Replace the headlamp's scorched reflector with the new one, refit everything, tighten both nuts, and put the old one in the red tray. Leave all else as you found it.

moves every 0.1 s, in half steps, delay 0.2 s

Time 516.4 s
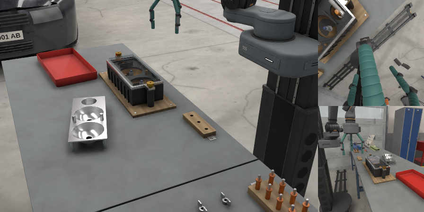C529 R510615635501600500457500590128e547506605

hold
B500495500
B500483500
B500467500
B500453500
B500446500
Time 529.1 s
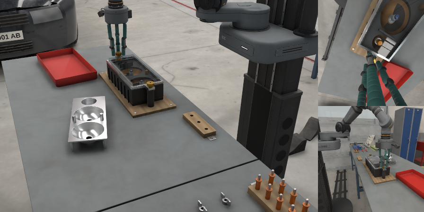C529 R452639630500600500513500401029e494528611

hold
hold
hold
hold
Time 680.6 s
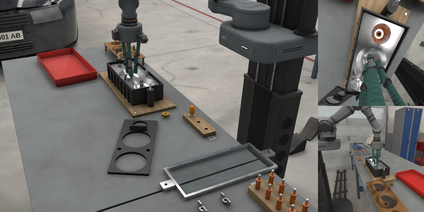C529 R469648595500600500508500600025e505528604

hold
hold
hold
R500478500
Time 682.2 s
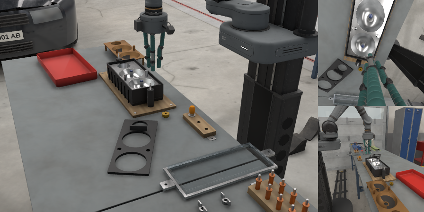C529 R495630566499600501508499600029e525513592

R580502411
R580500411
R579502413
R571516420
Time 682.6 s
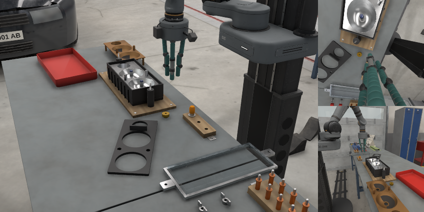C529 R515630544499600501508499600029e534511576

R559534435e521528447
R538558458e508538448
R518574480e496548450
R504568492
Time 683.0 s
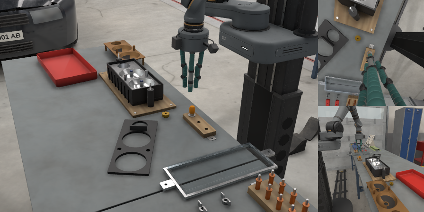C529 R527638530499600501508499600029e539517564

R497554499
R498542501497500499500
R498532501497500499471
R498518501
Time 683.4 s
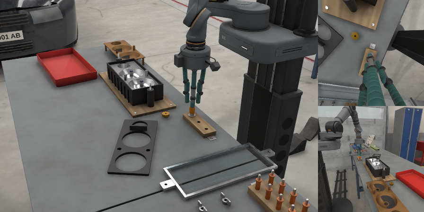C529 R528650529500600501508499600029e537525557

hold
hold
hold
R500500500
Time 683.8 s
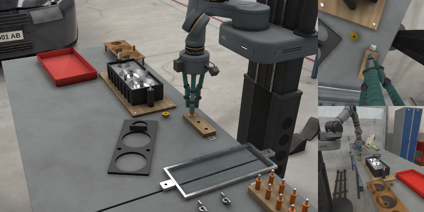C529 R528653529500600500508500600020e536527556

hold
hold
hold
hold
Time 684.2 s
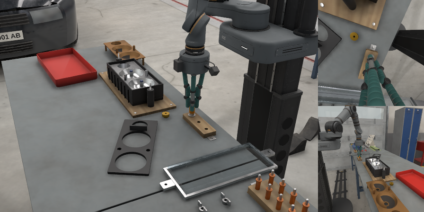C529 R528653529500600500508500600019e536527556

R500478500
R500452500
R501422502
R500404504
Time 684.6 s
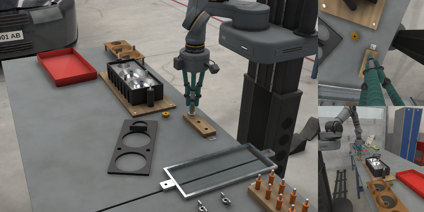C529 R528649529500600500508500600019e537525557

R490402512
R477412530
R455442557
R434472582
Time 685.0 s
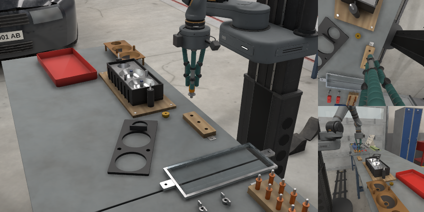C529 R526630531500600499508501600019e539513568

R422492595
R419498598
R418502601
R418502601
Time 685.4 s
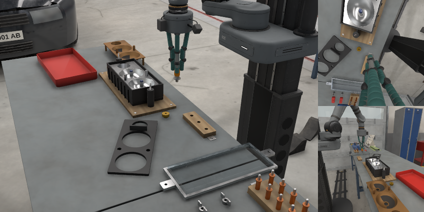C529 R510624552501600499508501600019e535508585

R420500600
R420500600e475514554
R419500603e470516552
R419500603e468516550
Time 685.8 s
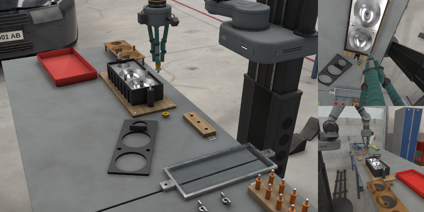C529 R493624573501600499508501600019e528509597

R417500599501500504500e464516546
R419500598
R420500600
R422504600
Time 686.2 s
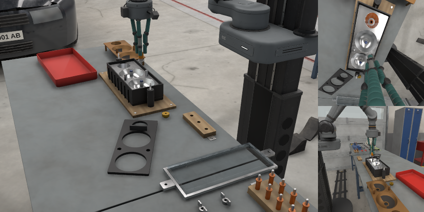C529 R478624593501600499508501600019e522512605

R431518585
R445538565
R467562538
R484576514
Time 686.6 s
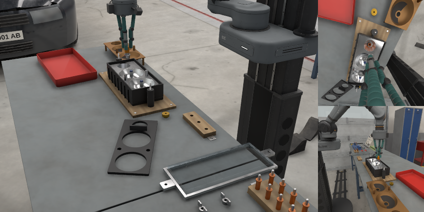C529 R463626613501600499508501600019e512518615

R494566502
R499546498
R501530497
R501522497
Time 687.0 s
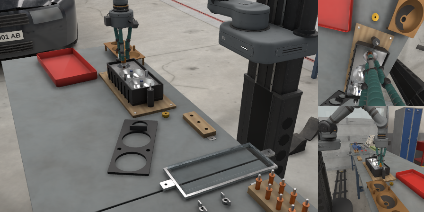C529 R459640616500600500508500600019e504527617

R499512498
hold
hold
hold
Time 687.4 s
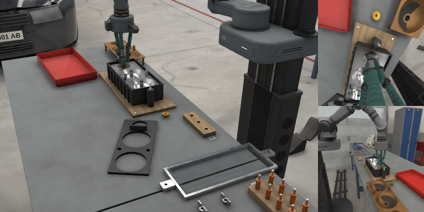C529 R459644616500600500508500600019e502530617

R500508500
R500516500e499514503
R500520500
R500520500
R500524500
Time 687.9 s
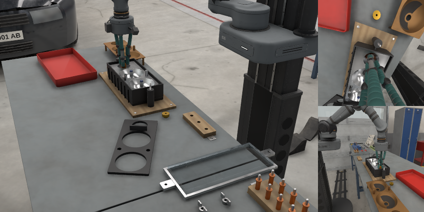C529 R459646616500600500508500600019e502531617

R498526501
hold
hold
R501516502
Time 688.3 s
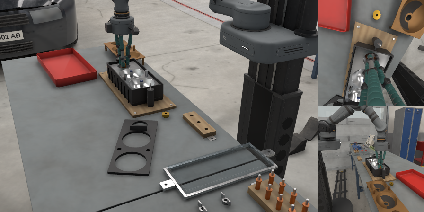C529 R459646616499600500508501600019e501532617

R501508502
R501500502
R501494502
R501492502
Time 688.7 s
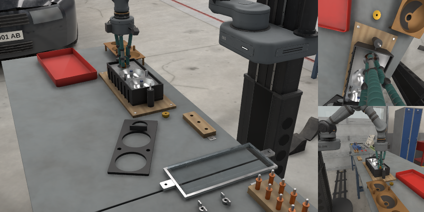C529 R459646616499600500508501600019e502531617

hold
hold
R501492502502500499510
hold
hold
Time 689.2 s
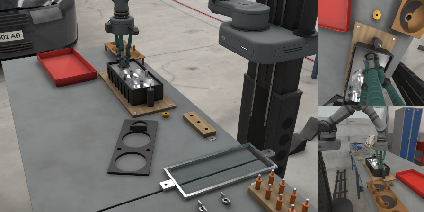C529 R459646616500600500508500600019e502531617

hold
hold
R499500498
hold
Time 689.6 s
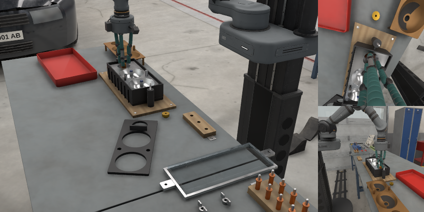C529 R459645616500600500508500600029e502530617

hold
hold
R500476500
R501450497
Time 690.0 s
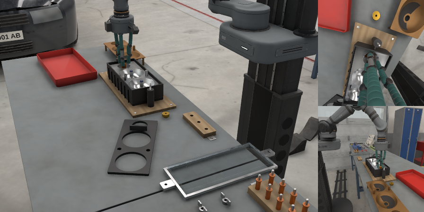C529 R459645616500600500508500600029e502530617

R505436485
R509438467
R514458433
R518482404499500498500
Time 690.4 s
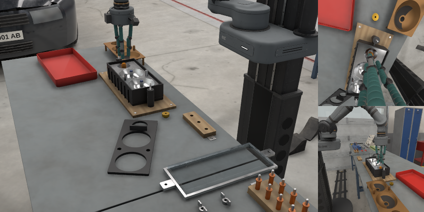C529 R460633613499600500508500600029e507523615

R523496383
R524500376
R525500373e508500431
R528500374
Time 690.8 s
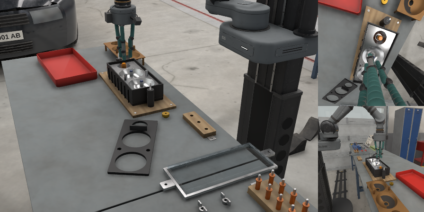C529 R465630589500600500508500600029e509520601

R528500374
R525502373
R525502373
R525500373
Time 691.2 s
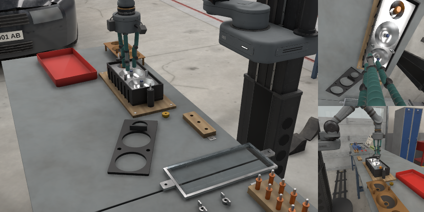C529 R470630565500600501509499600029e510520589

R526498375
R526500375
R526502375e507522423
R525504378e505532421
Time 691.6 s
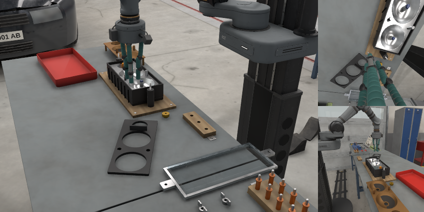C529 R476630535500600501509499600029e511523567

R521522396
R517548419
R509578454
R501596480
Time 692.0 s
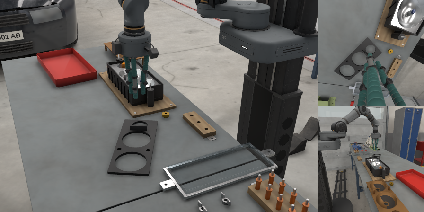C529 R480636512500600501509499600029e511531551

R499584498
R499556503
R499528503
hold
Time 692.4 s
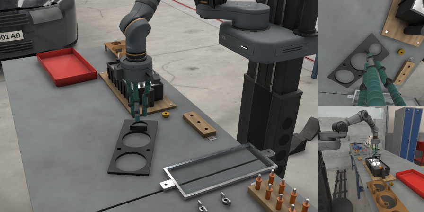C529 R481652509500600501509499600029e509541545

hold
hold
hold
hold
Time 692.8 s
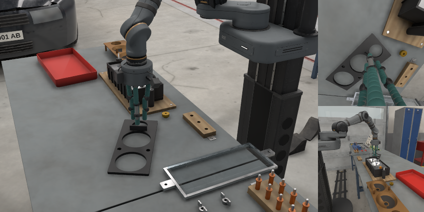C529 R481654509500600500508500600029e508542545

R500516500
R500532500500498500500
R500538500
R500532500
R501518502
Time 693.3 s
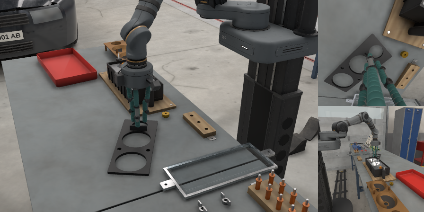C529 R481658509500600500508500600029e507545544

hold
R500500500
R500500500500500500471
hold
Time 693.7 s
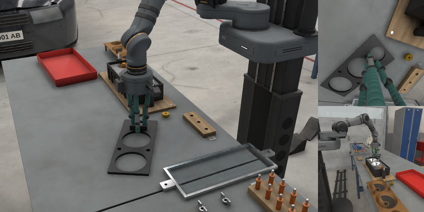C529 R481661509500600500507500600029e507547543

hold
hold
hold
hold
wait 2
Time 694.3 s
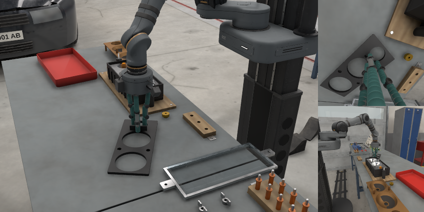C529 R481661509500600500507500600021e507547543

hold
hold
hold
hold
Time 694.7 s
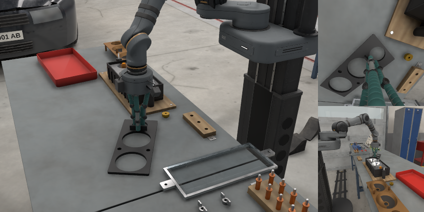C529 R481661509500600500508500600012e507547543

hold
hold
R500480500
R500454500
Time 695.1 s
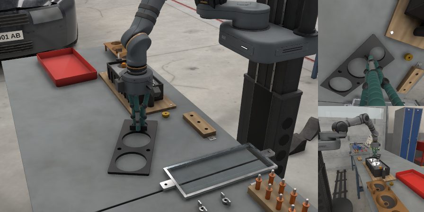C529 R481661509500600500508500600011e507547543

R500426500
R500408500
R500396500
R501396502
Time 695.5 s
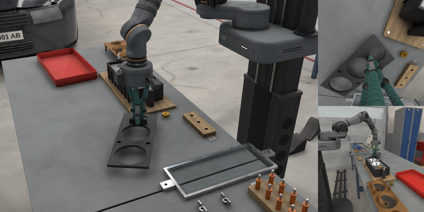C529 R481652509499600500507500600011e509541545

R499416515499498498500
R494442534499494498500
R488468564500492500500e502480552
R483486587500488500500
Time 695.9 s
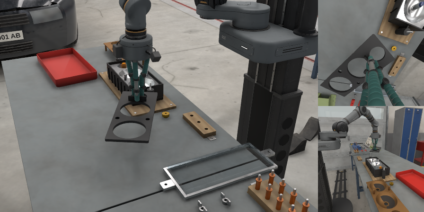C529 R481630512500600500506500600011e513526553

R480496608500484500500
R477498617500482500500
R477500622502482499500
R478500624502482499500
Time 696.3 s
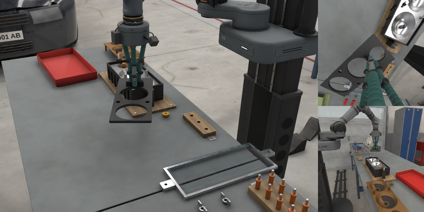C529 R477627532499600499496500600011e513521569

R477500622502482499500
R477500622500482500500
R478500624500484500500
R477500622500482500500
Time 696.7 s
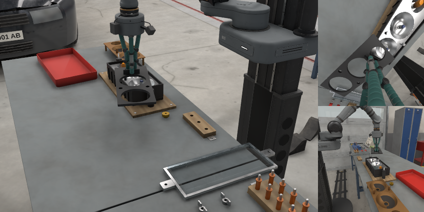C529 R472627558500600500481500598011e512518586

R477500622502482499500
R477500622503482501500
R477498617501484502500
R480500608500484500500e498514565
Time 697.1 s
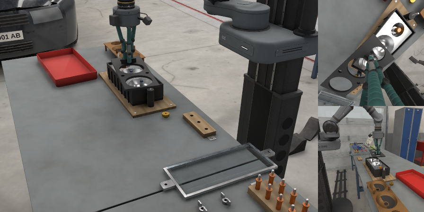C529 R467627585500600500469500595011e511517601

R485512587502486499500e495518549
R489526562503490501500
R493534533
R497532514500498500500
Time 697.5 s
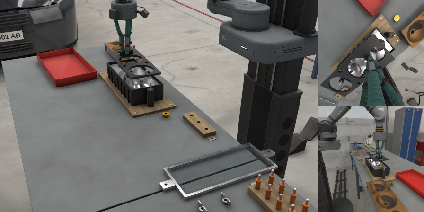C529 R464629606500600500458500591011e510521612

R499518503
R500506500
hold
hold
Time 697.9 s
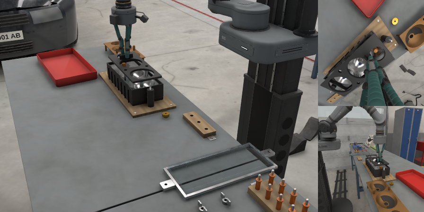C529 R463635609500600500457500590011e508523613

hold
hold
R502494495508500505500
R503490490517500511500
R503498490514500508500
